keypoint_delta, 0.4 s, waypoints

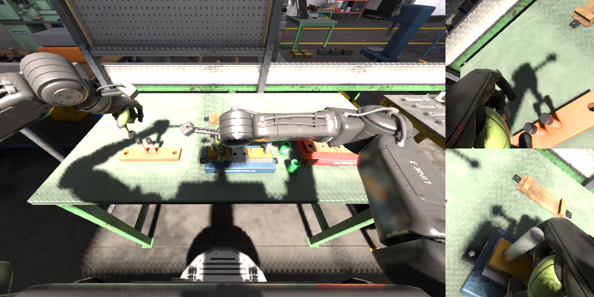R -8 389 331, -11 99 -1, 1 1 100, 22, tips 17 21 107, 17 71 108, 6 45 63, -10 43 56, -22 42 51. L -267 307 358, 0 100 0, 2 0 -100, 31, tips 16 -16 107, 16 -79 108, 6 -43 74, -10 -41 66, -22 -39 60. Base. Head 0 48. Camera 438, 0 74 67, 100 0 0

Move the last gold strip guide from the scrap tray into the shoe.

R500510500500499514500499485t501509497i501491496m500500501r500500500l500500500 L500500500t500500500i500499500m500501500r500500500l500500500 B500500500 E500499
